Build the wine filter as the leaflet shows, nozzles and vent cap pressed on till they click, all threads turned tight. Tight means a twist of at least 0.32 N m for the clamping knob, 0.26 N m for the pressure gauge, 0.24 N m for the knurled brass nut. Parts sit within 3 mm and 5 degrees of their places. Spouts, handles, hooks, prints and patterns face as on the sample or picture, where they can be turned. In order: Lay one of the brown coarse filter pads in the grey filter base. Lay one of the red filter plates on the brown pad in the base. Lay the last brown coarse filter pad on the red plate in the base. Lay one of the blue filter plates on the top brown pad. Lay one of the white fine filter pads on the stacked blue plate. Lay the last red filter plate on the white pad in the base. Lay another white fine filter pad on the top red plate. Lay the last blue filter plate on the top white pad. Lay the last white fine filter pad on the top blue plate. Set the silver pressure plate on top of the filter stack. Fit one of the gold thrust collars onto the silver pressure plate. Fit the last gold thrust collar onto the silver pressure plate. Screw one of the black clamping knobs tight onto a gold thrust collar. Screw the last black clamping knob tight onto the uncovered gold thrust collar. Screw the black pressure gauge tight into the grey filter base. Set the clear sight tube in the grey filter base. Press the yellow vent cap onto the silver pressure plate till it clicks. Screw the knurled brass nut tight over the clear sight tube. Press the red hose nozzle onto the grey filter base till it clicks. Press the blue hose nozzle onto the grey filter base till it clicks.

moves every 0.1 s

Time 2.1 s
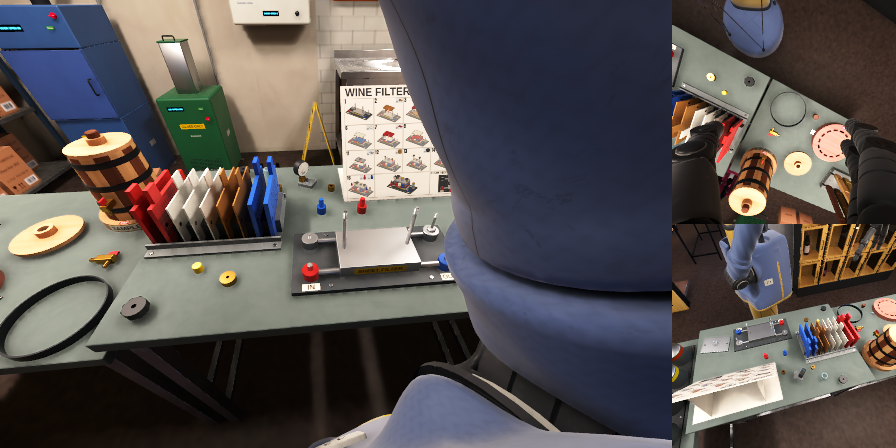C542 R366515304499600499413499451152t500408677i515590678m485590678e481437299

R501499499
B499502497
B495509491
B489518482
B484526473
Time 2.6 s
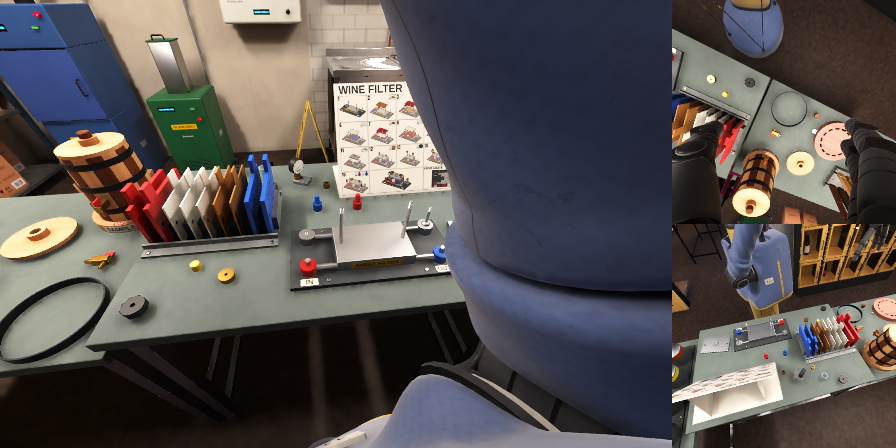C542 R366515303499600499413499451152t500408677i515590678m485590678e481436300

B480534465
B477541458
B474547452
B471552448
B469556444
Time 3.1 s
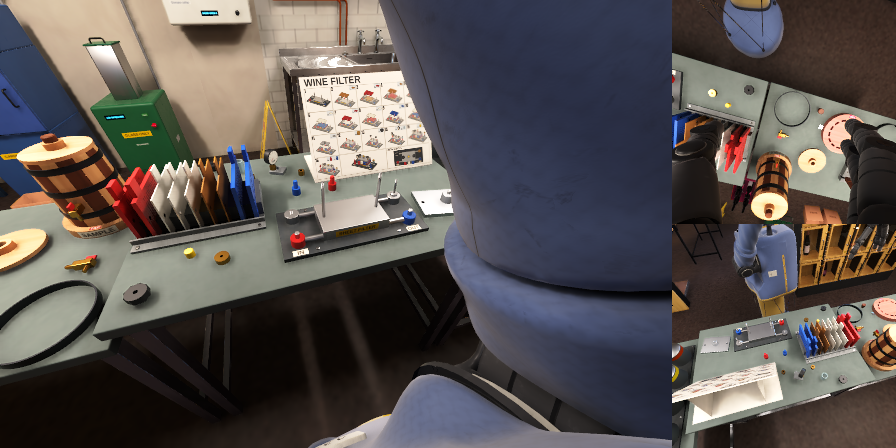C542 R366515304499600499413499451152t500408677i515590678m485590678e481437302

B469558442
B469558441
B469557442
B470555445
B472551449
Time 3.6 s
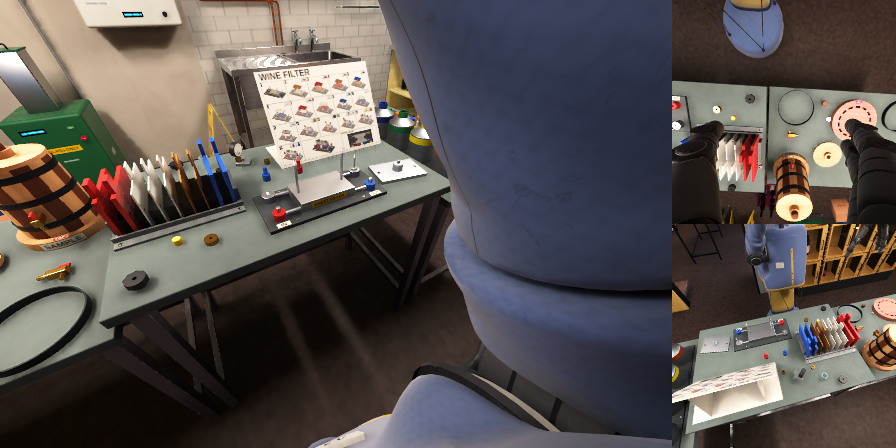C542 R366515304499600499413499451152t500408677i515590678m485590678e481437302

R500499499 B474545454
B477539460
B482532468
B487524476
B491515484
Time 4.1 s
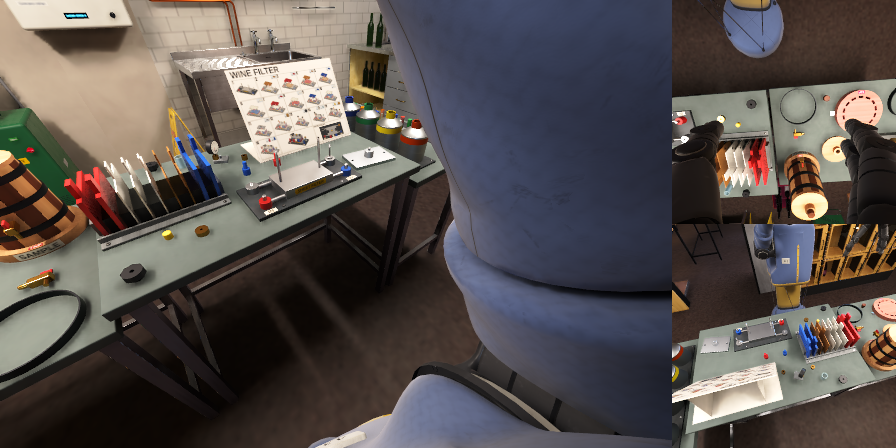C542 R365516304500600499413499451152t500408677i515590678m485590678e481437301

B496506493
hold
hold
hold
hold
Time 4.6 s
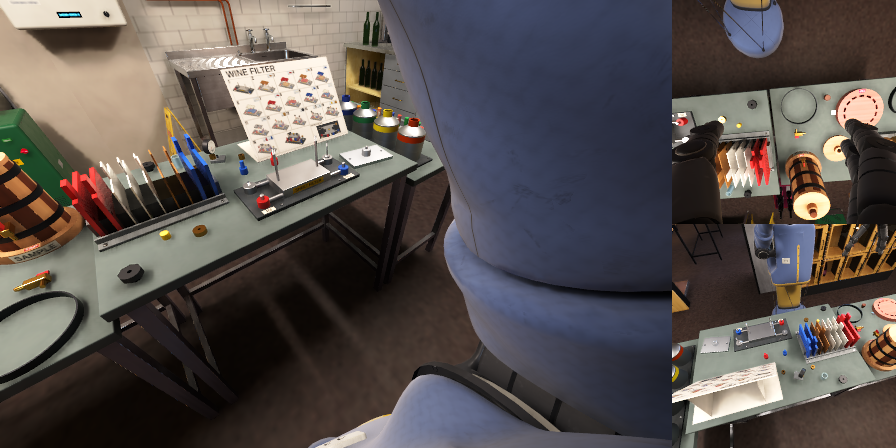C542 R366515304499600499413499451152t500408677i515590678m485590678e481437299

R500498498
R501496499e499498501
R501492499e499494502
R501488499e498490502
R500485499e498487501
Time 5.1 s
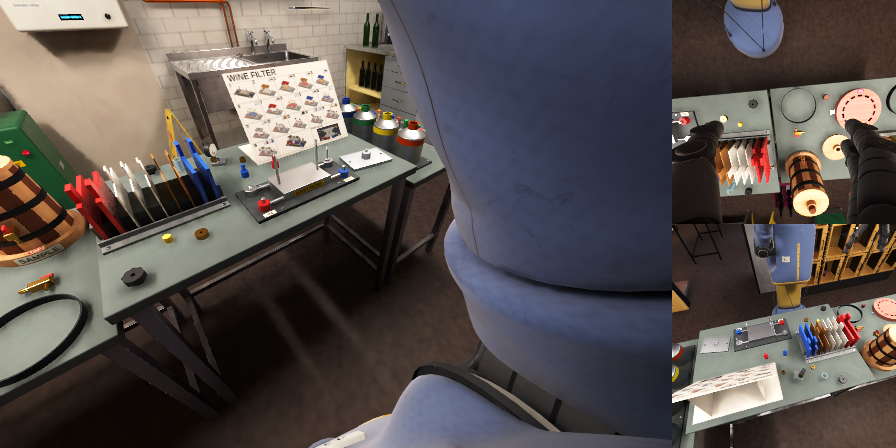C542 R366515304499600499413499451152t500408677i515590678m485590678e481437299

R500482499e498483501
R501479499e499481500
R501475499e499480498
R500474499e498480496
R500475499e498480497
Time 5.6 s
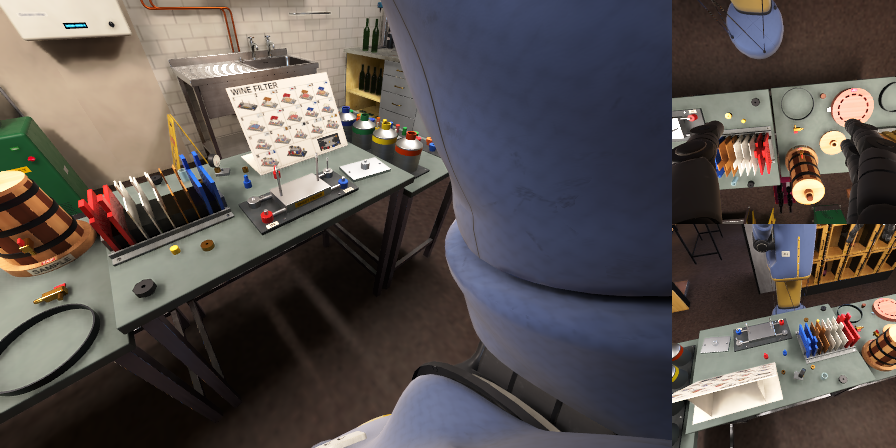C542 R366514304499600499413499451152t500408677i515590678m485590678e481437298

R501478498e498481500
R501480498e499481501
R500480499e498481501
R500478499e498481501
R501478499e499480500
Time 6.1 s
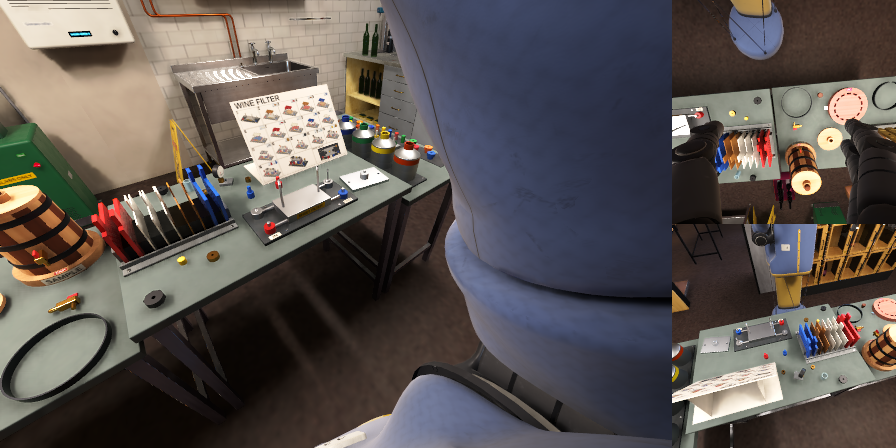C542 R366514304499600499413499451152t500408677i515590678m485590678e481437298

R501479499e499481501
R501479498e498481501
R500479498e498481501
R500478499e498481500
R501479499e499481501
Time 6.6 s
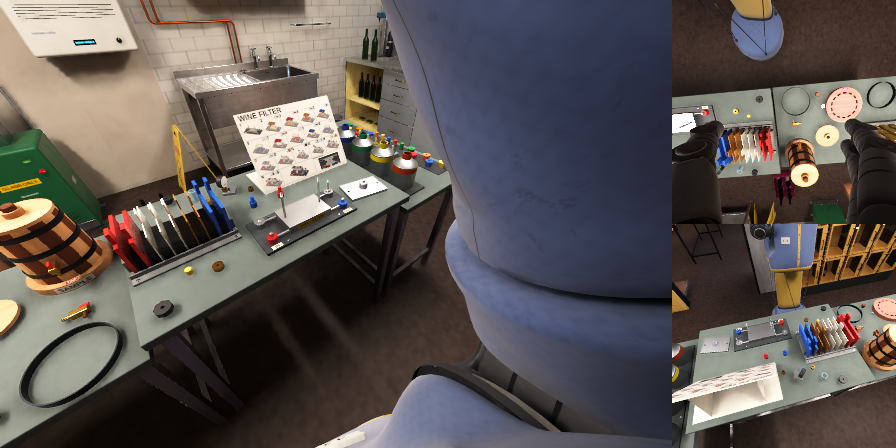C542 R366513304499600499413499451152t500408677i515590678m485590678e481437297

R501480499e499481502
R501479499e498481501
R501479498e498481500
R500480498e498482501
R500479499e498481500
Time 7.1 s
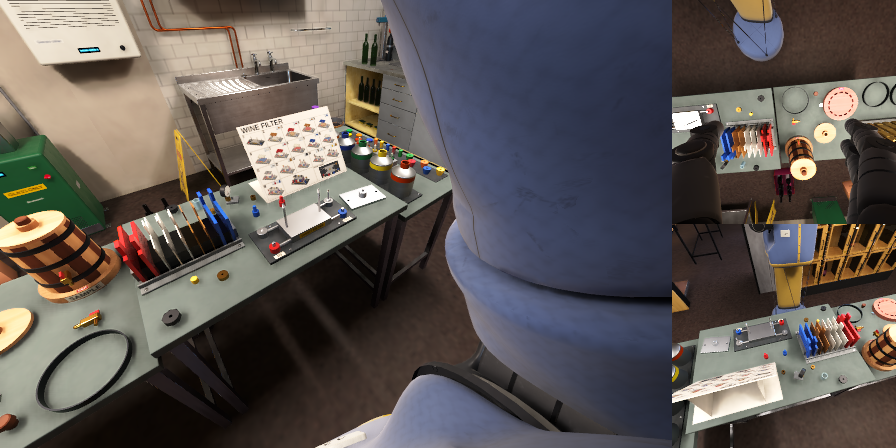C542 R366514304499600499413499451152t500408677i515590678m485590678e481437298

R501479499e498481501
R501479498e499481501
R501478499e498481500
R501479499e498481501
R500479498e498481501
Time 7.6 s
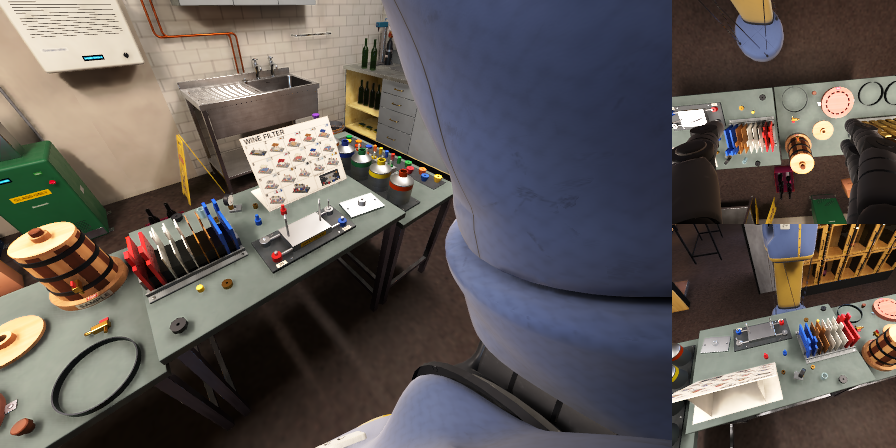C542 R366514304499600499413499451152t500408677i515590678m485590678e482437298

R500479498e498481501
R501479499e498481501
R501479499e499481501
R501479499e498481501
R501478499e498481500
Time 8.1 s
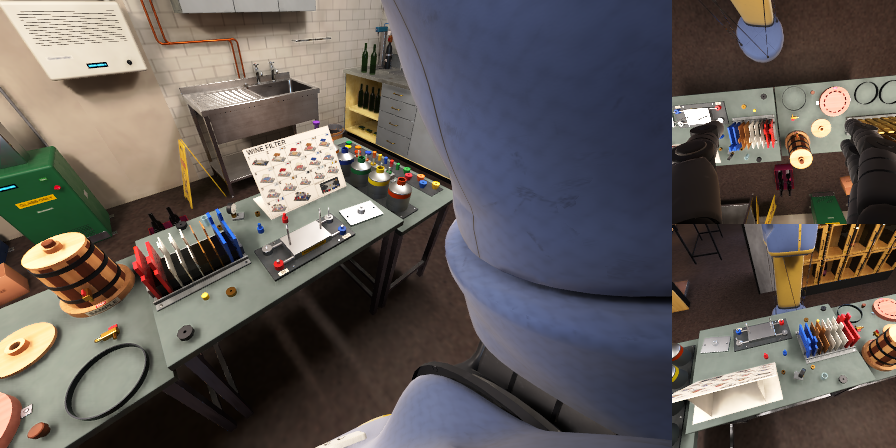C542 R366514304499600499413499451152t500408677i515590678m485590678e482437298

R500479498e498481500
R500481498e498481502
R501483498e498482505
R501486499e499485506
R501490499e498491504
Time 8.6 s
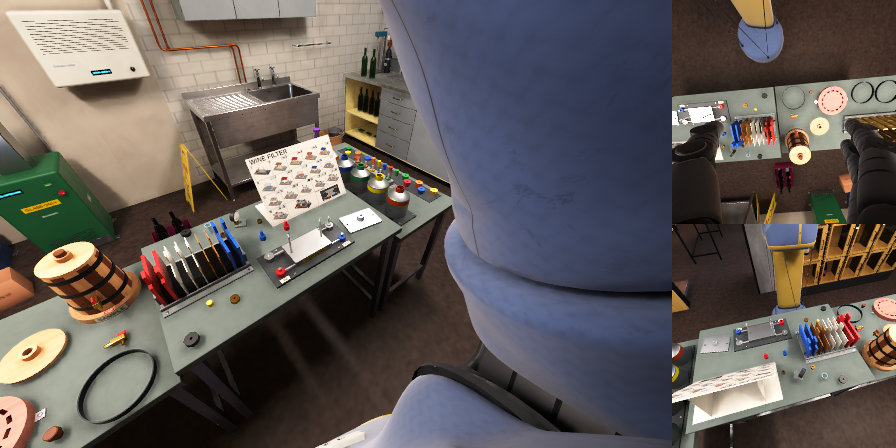C542 R366515304499600499413499451152t500408677i515590678m485590678e482437299

R501494499e498496501
hold
hold
hold
hold
R501503502t500506500i500494500m500494500
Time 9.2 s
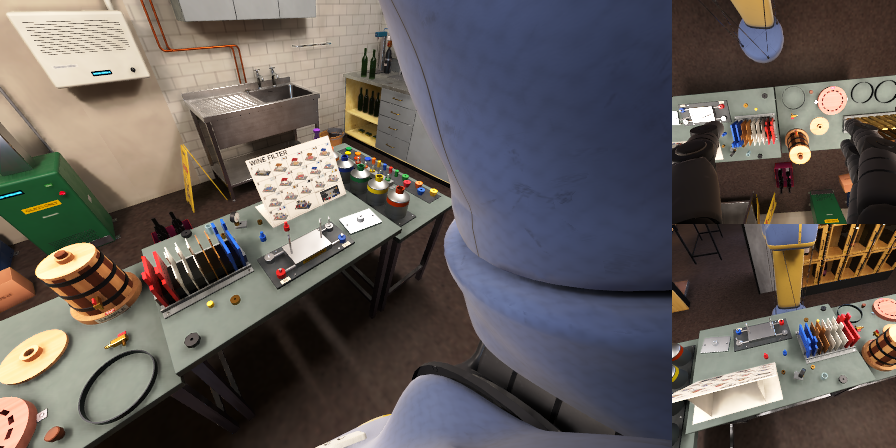C542 R366516304499600499413499451152t500408677i515590678m485590678e482437299

R502508506t500512500i500488500m500488500e503501508
R503511510t500511500i500489500m500489500e506500508
R504513513500499501500t500509499i500490499m500490499e506502514
R506521519t500507499i500490499m500490499
R507531528499499501500t500506500i500489500m500489500
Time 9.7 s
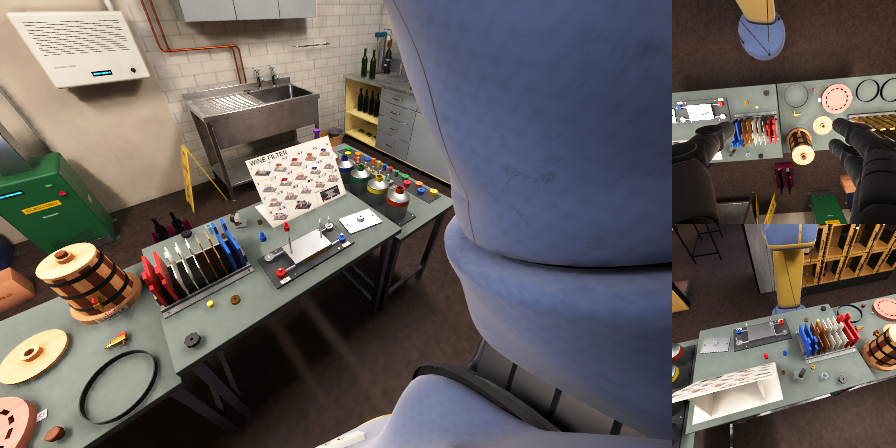C542 R367526313499600499413499450124t500425676i515571678m485571678e484438307

R508537533499498501500t500506500i500488500m500488500
R508538535t500507500i500488500m500488500
R509538534500499501500t500508500i500488500m500488500
R509538532500498501500t500508500i500488500m500488500
R508538532500498501500t500508500i500488500m500488500
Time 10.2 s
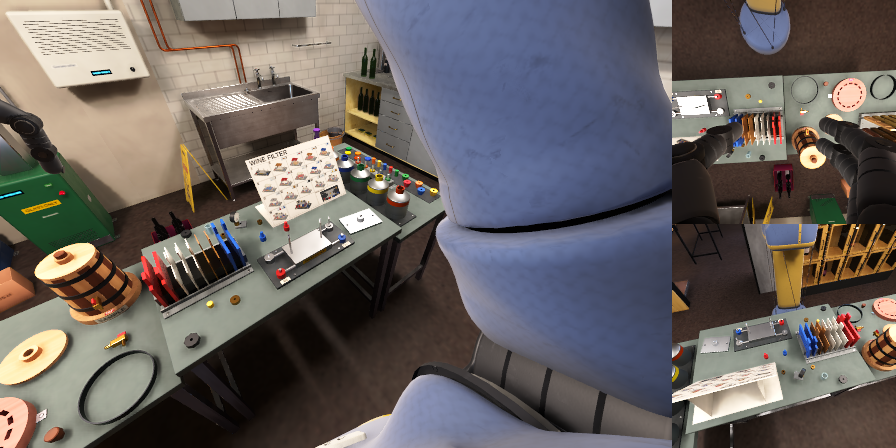C542 R372548332498600498415497447096t500435677i515553678m485553678e488447329

R507538533500498501500t500509500i500488500m500488500
R507539534500498501500t500509500i500488500m500488500
R507538535500499502500t500510500i500488500m500488500
R508538534500499501500t500509500i500488500m500488500
R508539534500499501500t500511500i500488500m500488500e503522525
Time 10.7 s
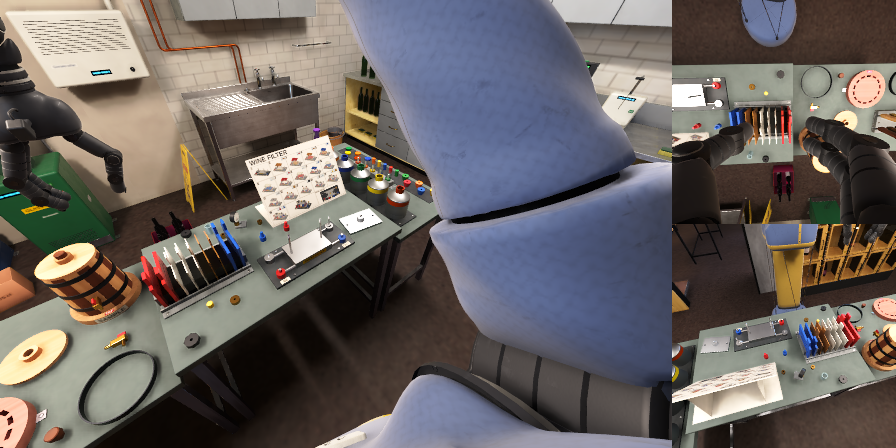C542 R376571352496600496417495445064t500449677i515536678m485536678e491459346

R507539533500498501500t500512500i500488500m500488500e502522524
R507538533500498501500t500512500i500488500m500488500e502523524
R507538533500499501500t500512500i500488500m500488500e502524523
R507538533500499501500t500512500i500490500m500490500e501525522
R507538534500498501500t500512500i500495500m500495500e501526522
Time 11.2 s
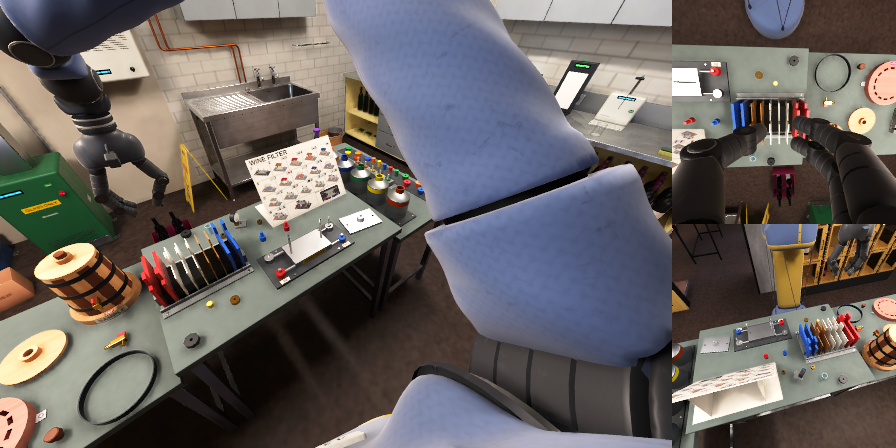C542 R380593372495600495419493442028t500468677i515519678m485519678e492472358

R507539534t500512500i500496500m500496500e500527521
R507539534500499501500t500512500i500498500m500498500e500528520
R507538534500499502500t500506498i500493498m500493498e500528519
R507539533500498502500t500503500i500499500m500499500e499530519
R506539533t500506498i500496499m500496499e500537522
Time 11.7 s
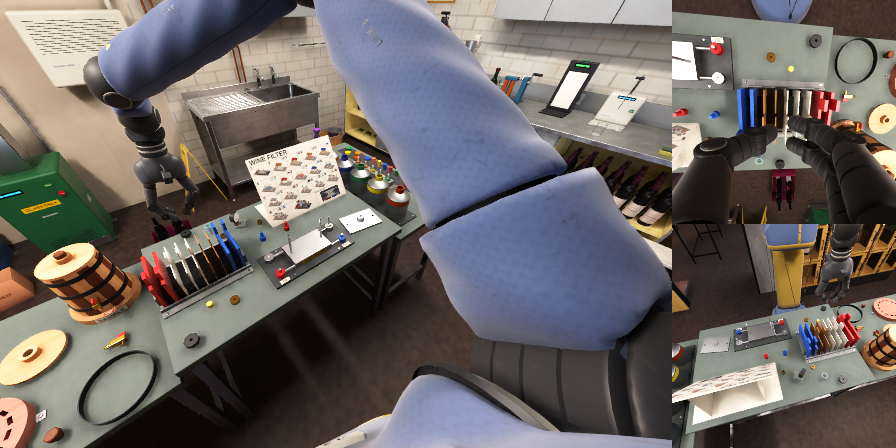C542 R385616392493600494421490440011t500480676i515514678m485514678e493486369

R506541531501499501500t500513496i500492497m500492497e501547527
R506543527500499501500t500501500i500501500m500501500e500545523
R505545521500499501500t500497502i500505501m500505501e497540517
R502544512t500494503e496544516
R500536504e497539513
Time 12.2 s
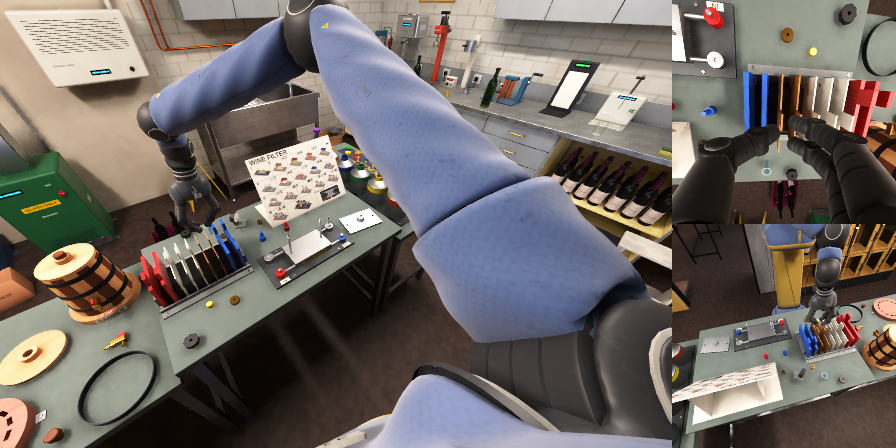C542 R387641404492599493422489439010t500483676i515516678m485516678e493509380

R500525499
R500512498
hold
hold
hold
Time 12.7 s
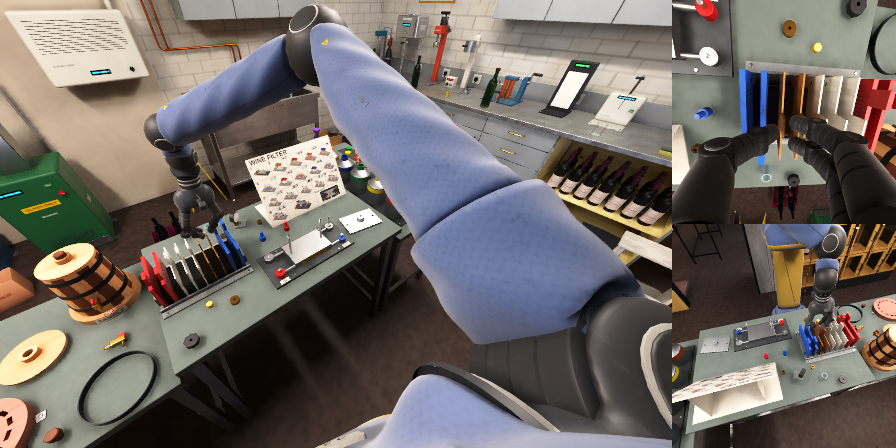C542 R387646405492599493422489439011t500483677i515516678m485516678e493515382

hold
hold
hold
R500497497
hold
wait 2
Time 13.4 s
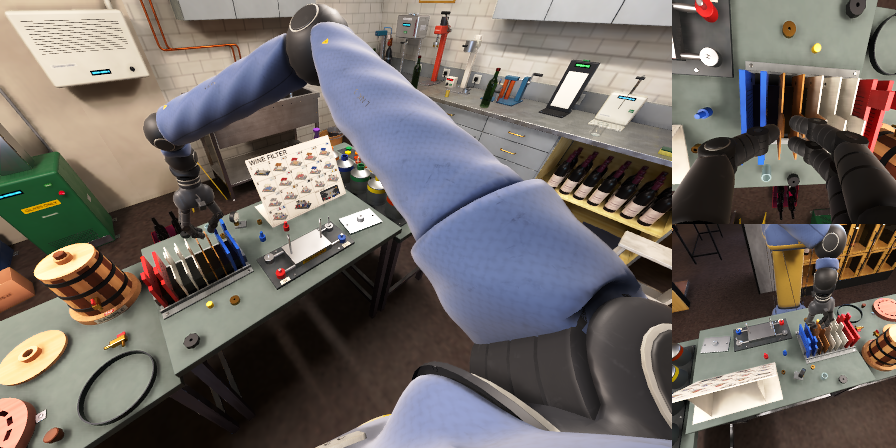C542 R387646404492599493422489439011t500483677i515516678m485516678e493514382

R497506499
R496513500
R497513500
R498510499
R499508498
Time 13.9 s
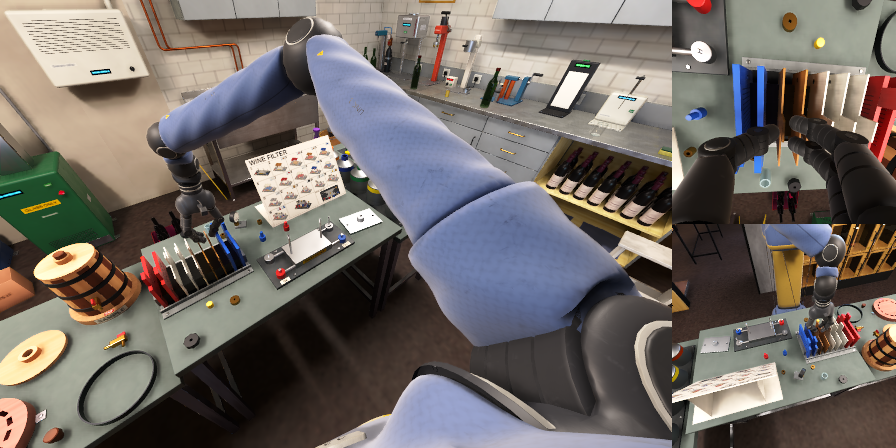C542 R386652405492599493422489439011t500483677i515516678m485516678e491519382

R500508498
hold
R500501498
Rt500504500i500497500m500497500
Rt500505500i500496500m500496500
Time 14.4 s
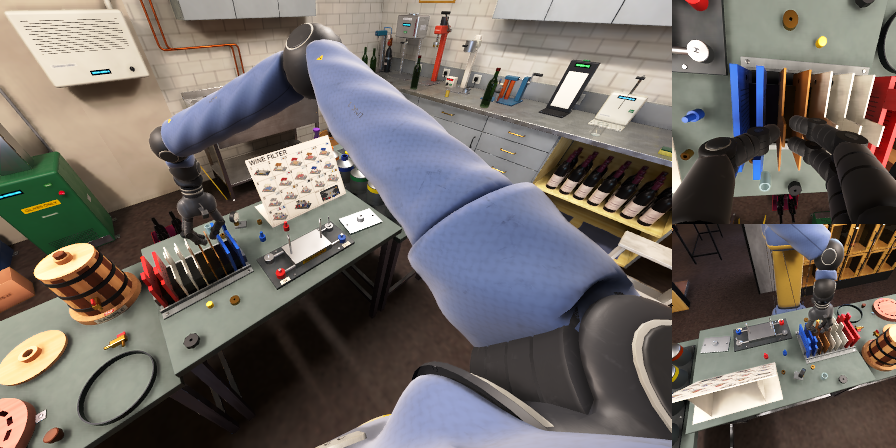C542 R386654404492599493422489439008t500484677i515515678m485515678e491521383

Rt500505500
Rt500505500i500496500m500496500
Rt500505500i500496500m500496500
Rt500501500i500496500m500496500
Rt500511495i500493497m500493497
Rt500522488i500484492m500484492
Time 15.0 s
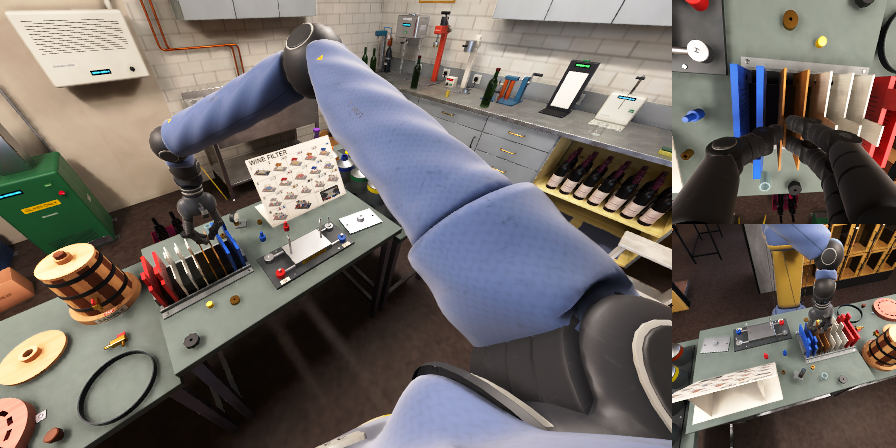C542 R386654405492599493422489439000t500489677i515511678m485511678e491520383

Rt500530481i500478488m500478488
Rt500529482
R499497499t500529483i500478489m500478489
R499491499
R500484498
R500479498
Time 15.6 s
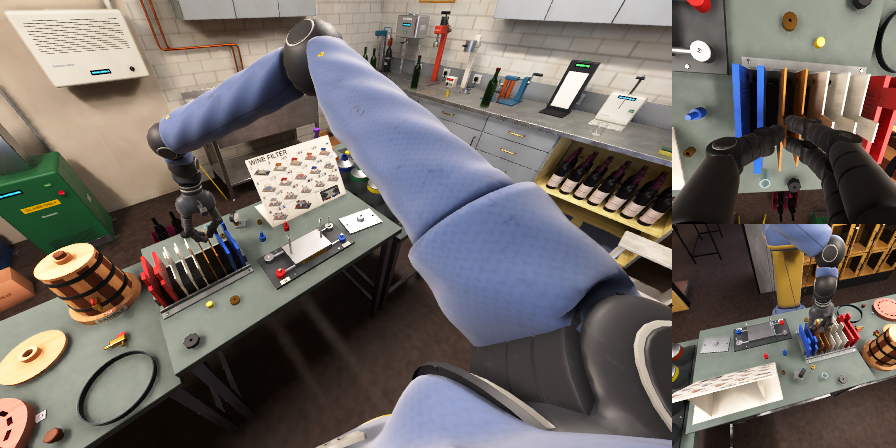C542 R386651404492599494422489439000t500491676i515510677m485510677e492519383

R500477499e498489496
R500476499e498486495
R500475498
R500471498
R500468499
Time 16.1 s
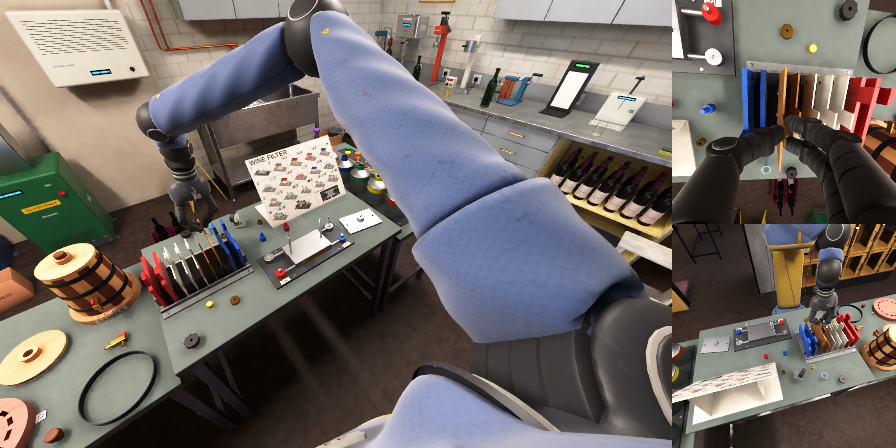C542 R386638405492599494422489439000t500491676i515510677m485510677e494510381

R500473499
R500481498
R499491498
hold
hold
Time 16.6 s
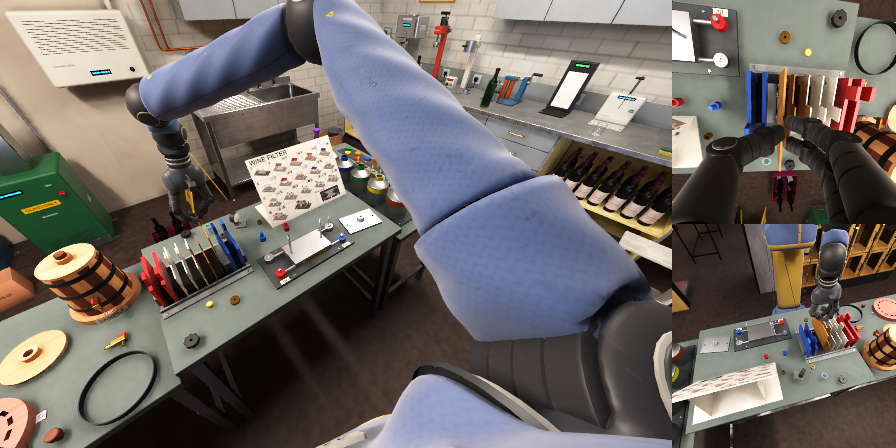C542 R386630405492599493422489439000t500491676i515510677m485510677e494505380

R500498498
hold
hold
hold
hold
hold
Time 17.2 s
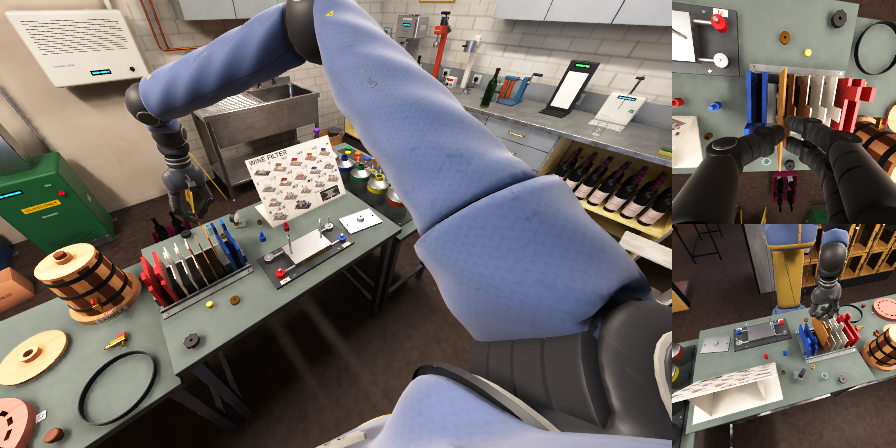C542 R386629405492599493422489439000t500491676i515510677m485510677e494505379

R500487498
R501474498
R502461498e501479491
R504455498501501501500e508475491
R512461498501504506500e532478502
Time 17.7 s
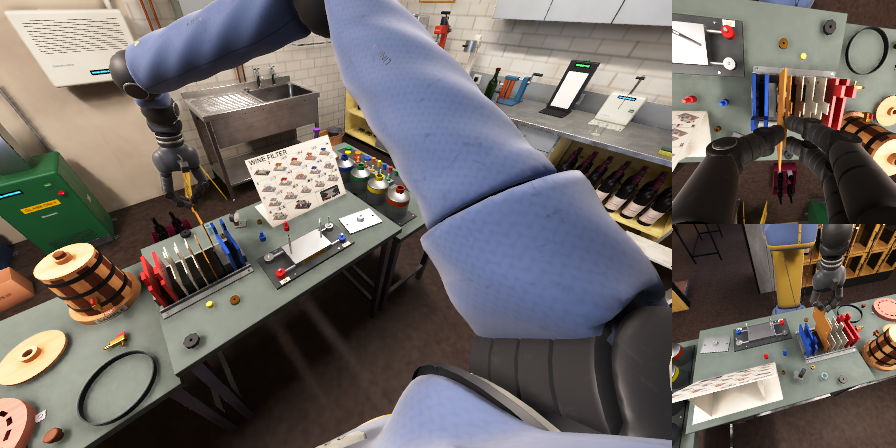C542 R388612404489599495421488440000t500491676i515510677m485510677e499495377

R523475498501508510500e556490515
R530489498501509513500e567504523
R531501498501509514500e569515524
R529507497501510514500e569522522
R529510496501511515500e569527519
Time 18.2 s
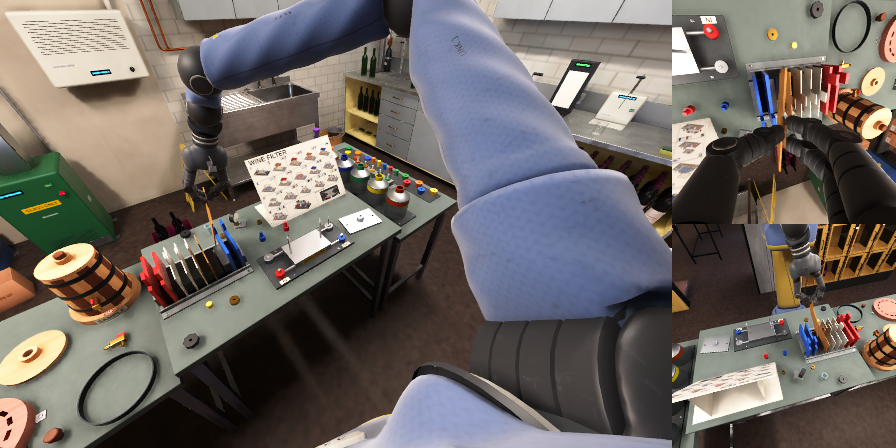C542 R403610404465594502416469454000t500491676i515510677m485510677e534496386

R530509495501511515500e571528515
R532510495501510515500e569530511
R532510496501510516500e568532507
R532510497501511516500
R532510496501511515500
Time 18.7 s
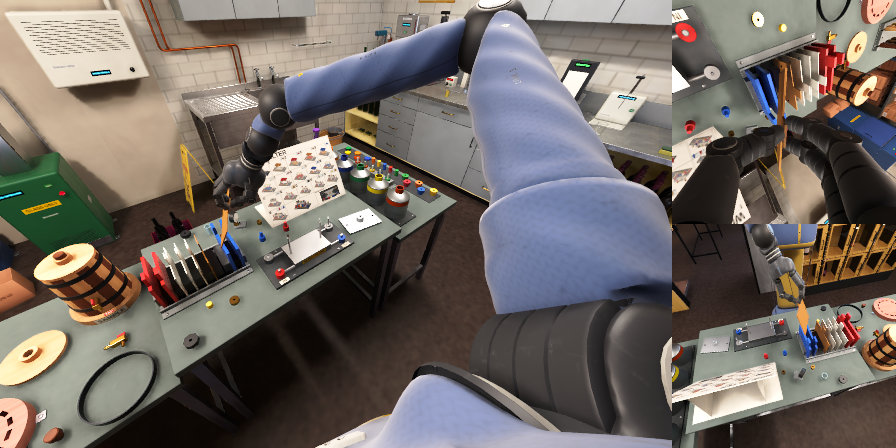C542 R420616403441579515421446471000t500491676i515510677m485510677e571512391

R531510496502510515500
R530511496502510515500e561538493
R531511496501511516500e557541490
R531510496502510516500e556544487
R531511497502510515500e554544484
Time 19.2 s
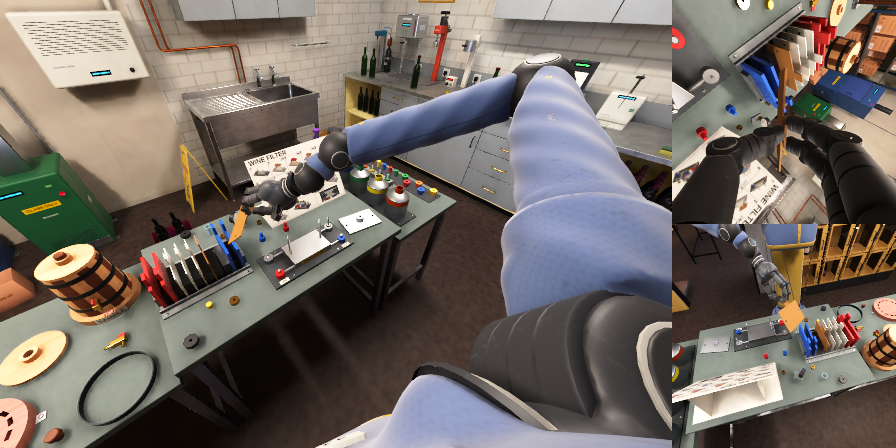C542 R437622403426559531434426483000t500491676i515510677m485510677e602532387

R530512497502511515500e550545482
R530511497502511516500e548546479
R530511496502510516500e545543478
R530511496502510516500e537543479
R529510498502511516500e529540480
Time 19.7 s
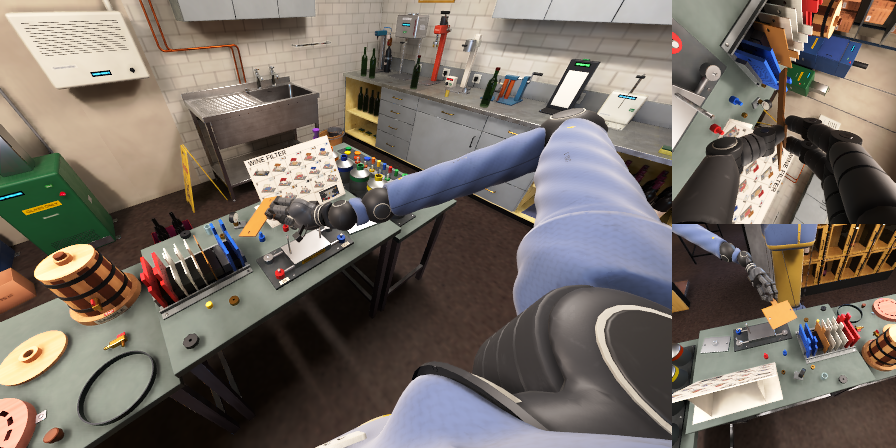C542 R454628402421536549455411493000t500491676i515510677m485510677e624554377

R528511498502510515500e521539484
R526510498503510515500e513536488
R526510498503510515500e506534492
R526511498503510515500
R527511498503510515500
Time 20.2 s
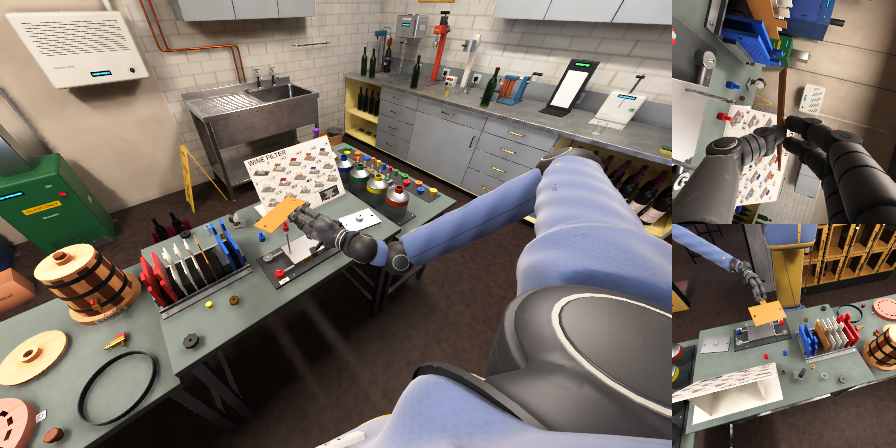C542 R470634402425514565479402497000t500491676i515510677m485510677e631573371

R527513497503511516500
R527515497503511516500
R525518498503511514500e483542500
R519523497503509511500e478538503
R512527497503506508500e481534501
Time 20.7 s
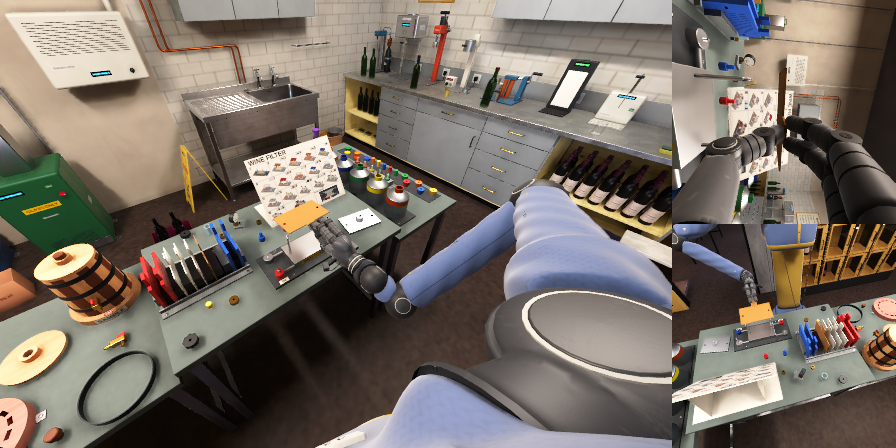C542 R485644401436495577502400495000t500491676i515510677m485510677e625592370

R504526498502504505500e489531496
R499521498t500528484i500477489m500477489e496526492
R498511498
R498502498501500500500
hold
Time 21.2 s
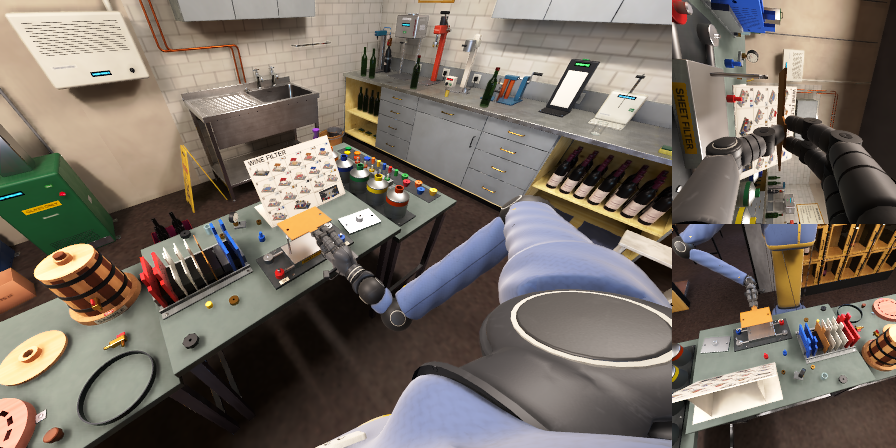C542 R485652401438492578505400494000t500491676i515510677m485510677e622603368

hold
hold
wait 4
R498504498e502504497
R496508498e503508495
R497510498501500499500e501509495
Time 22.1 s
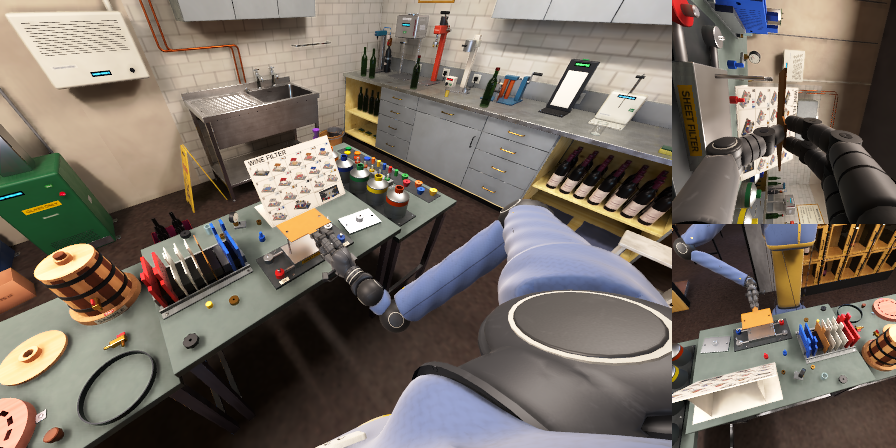C542 R484655401438492578505400493000t500491676i515510677m485510677e622605367

R497509498e502508495
R498506499e504507494
R499502500e506504494
R500500501e507502494
R499501501e506502495
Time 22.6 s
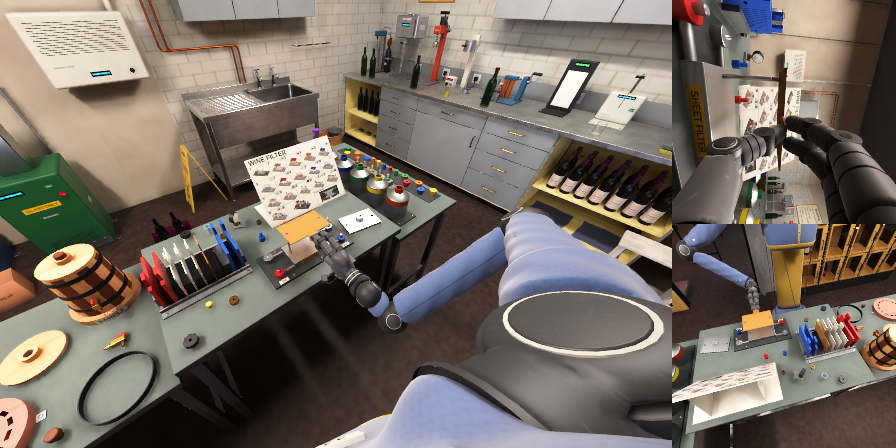C542 R484658402438492578504400493000t500491676i515510677m485510677e623609364

R499501499e505503495
R500501499e506503494
R500502499e506504493
R499502498e505504494
R499501498
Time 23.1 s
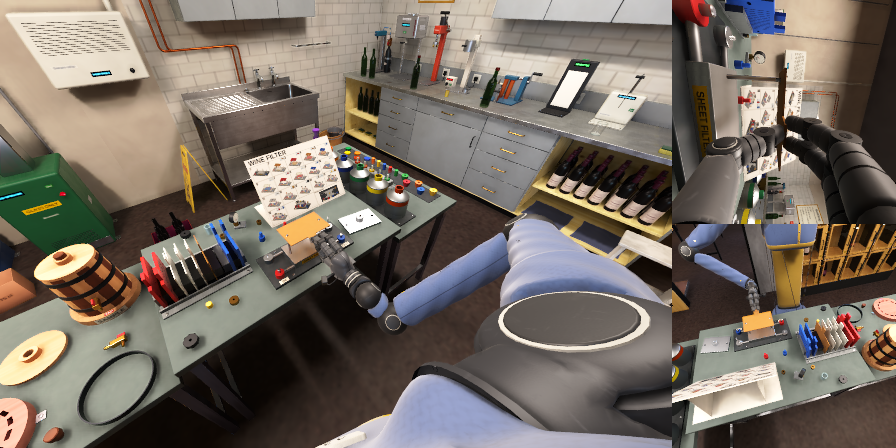C542 R484660402438492578504400493000t500491676i515510677m485510677e625612361

hold
hold
R500499499
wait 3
R499506499e504506494
R499515499e505513489
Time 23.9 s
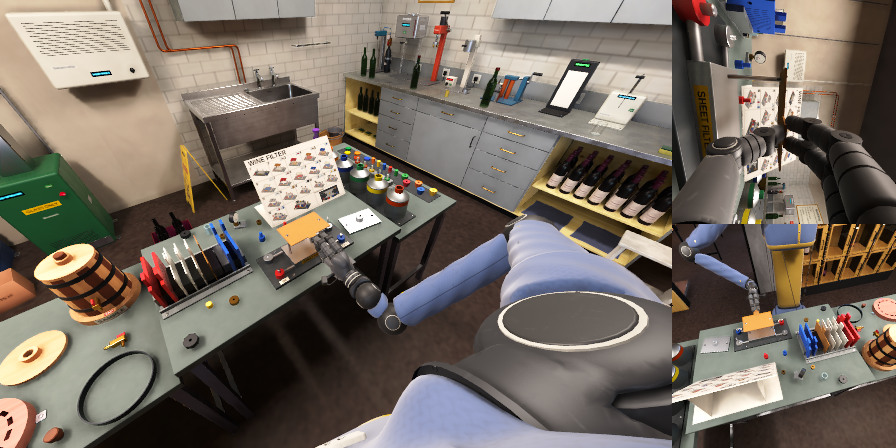C542 R484661402438492578504400493000t500491676i515510677m485510677e626614359

R499520499499500499500e505515487
R499520499e505514487
R499521499498500499500
R499520498
R499516499497500498500
